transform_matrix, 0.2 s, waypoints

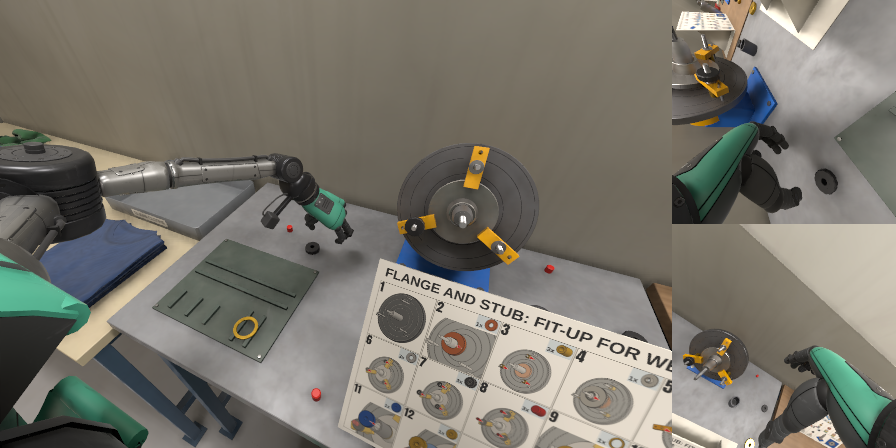R 474 -151 594, 0 0 -100, 100 0 0, 96, tips 15 -12 123, 21 106 124, 4 106 125, -13 107 122, -28 104 102. L 558 296 83, 36 27 -90, -13 96 24, 58, tips 15 -10 124, 23 -83 125, 6 -83 125, -10 -40 66, -21 -39 59. Base. Head 26 39. Camera 89 37 567, 68 33 -65, 43 -90 -1
right matrix: 0.000 1.000 -0.001 0.474 1.000 0.000 0.001 -0.151 0.001 -0.001 -1.000 0.594; gripper: 0.096; thumb: 0.015 -0.012 0.123; index: 0.021 0.106 0.124; middle: 0.004 0.106 0.125; ring: -0.013 0.107 0.122; little: -0.028 0.104 0.102
left matrix: -0.926 -0.127 0.355 0.558 -0.029 0.963 0.269 0.296 -0.376 0.238 -0.895 0.083; gripper: 0.058; thumb: 0.015 -0.010 0.124; index: 0.023 -0.083 0.125; middle: 0.006 -0.083 0.125; ring: -0.010 -0.040 0.066; little: -0.021 -0.039 0.059
base: 0.000 0.000 0.000
head: 0.447 0.684

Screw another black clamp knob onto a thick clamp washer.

left matrix: -0.932 -0.241 0.271 0.558 -0.180 0.956 0.232 0.310 -0.315 0.167 -0.934 0.079
